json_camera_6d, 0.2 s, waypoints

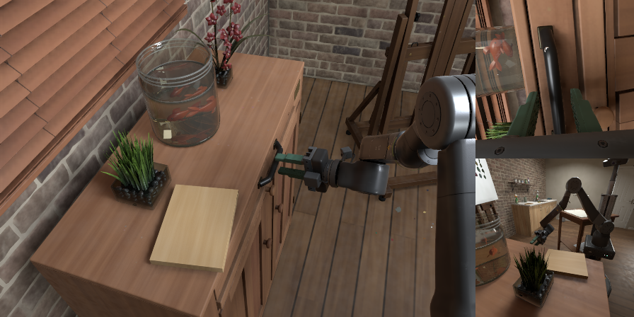R 115 15 1003, -86 -15 49, 23 74 63, 37. Camera 1634, -5 -69 -72
{"arm": {"position": [0.115, 0.015, 1.003], "rotation": [0.455, -0.656, 0.602, 0.235, 0.741, 0.629], "gripper": 0.037}}

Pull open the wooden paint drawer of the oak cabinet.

{"arm": {"position": [0.097, 0.013, 1.012], "rotation": [0.456, -0.655, 0.602, 0.235, 0.741, 0.629], "gripper": 0.037}}
